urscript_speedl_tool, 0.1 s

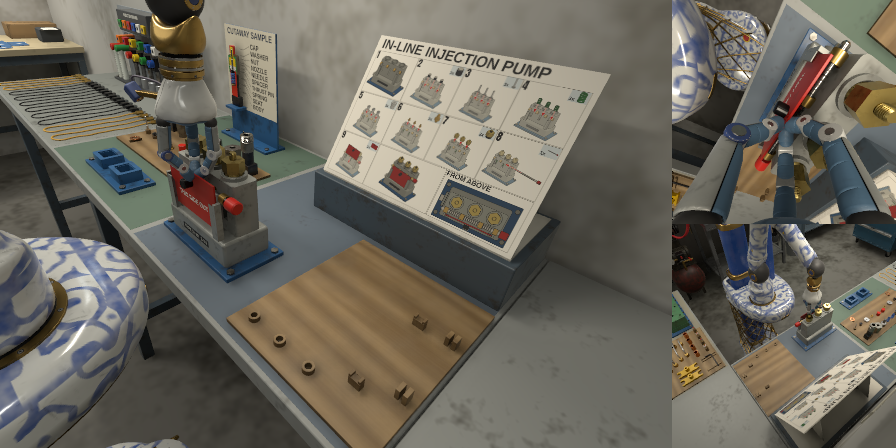R -216 275 563, -3 100 -1, 70 3 71, 0, tips 0 -8 146, 6 5 145, -4 5 146. Base. Camera 1237, 4 54 84, 100 -7 0

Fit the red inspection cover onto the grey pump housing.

speedl(in_tool([0.001, 0.002, 0.007, 0.00, 0.00, 0.00]), a=5)
rq_move(248)
set_thumb([0.000, -0.112, 0.076])
set_index([0.110, 0.067, 0.109])
set_middle([-0.102, 0.075, 0.120])
set_base([0.000, 0.000, 0.00])
